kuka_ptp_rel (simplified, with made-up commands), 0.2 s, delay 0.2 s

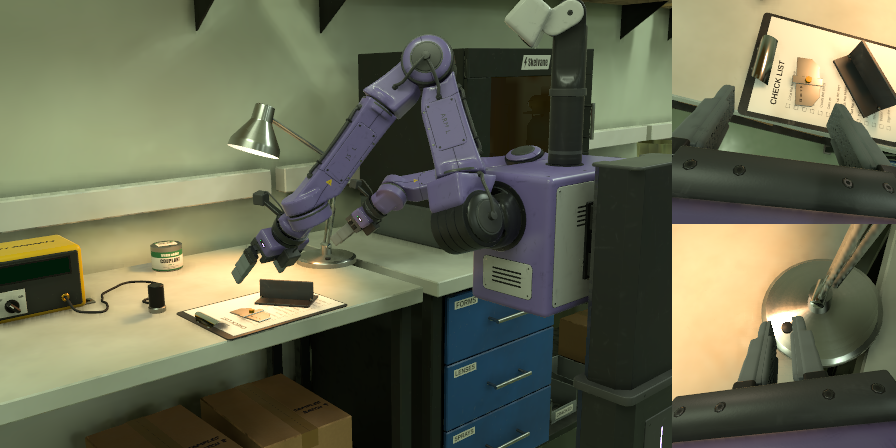R joints 96 14 71 61 69 35 24, 754 -8 82, 68 36 -64, 47 -88 1, 19. L joints 160 -9 -41 137 122 -46 69, 451 431 139, 72 6 -69, 9 -100 0, 94. Torso joints 700. Camera -733 1158 518, 77 -60 -21, -62 -79 -2

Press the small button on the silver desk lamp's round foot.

R: PTP_REL {A1 4.18, A2 6.14, A3 -0.72, A4 9.87, A5 -2.70, A6 2.69, A7 3.08}
R: GRIP(83.0)
L: PTP_REL {A1 0.09, A2 -0.08, A3 0.01, A4 0.09, A5 0.00, A6 0.01, A7 0.00}
